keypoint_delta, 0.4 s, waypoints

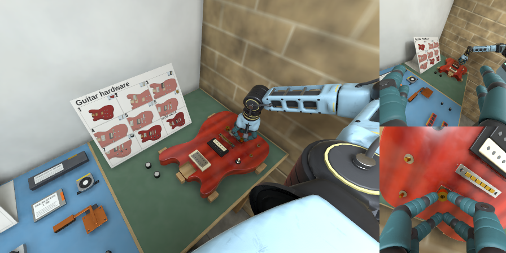R 226 586 463, 5 99 11, -94 0 34, 12, tips 18 -14 131, 19 14 131, -19 6 128, -19 -7 128. L -471 304 -61, 51 14 85, 82 -37 -44, 112, tips 19 66 131, 19 -66 131, -19 -66 131, -19 66 131. Base. Head -38 49. Camera 664, 0 75 66, 100 0 0

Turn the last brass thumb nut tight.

R498499500486500525470499471t500496500i500504500m500504500r500496500 L500500500500500500500500500 B500500500
